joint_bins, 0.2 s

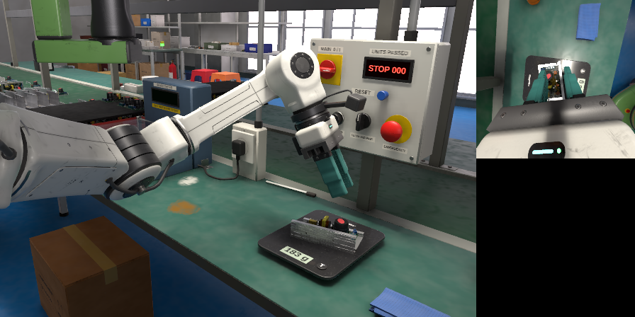R joints -84 65 51 70 -74 -97 -127, 758 427 143, 41 -22 -89, -46 -89 1, 33. Torso joints 300. Camera 576 -238 415, 0 95 -32, 100 1 1

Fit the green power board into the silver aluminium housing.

123 127 126 144 126 121 118 90 128
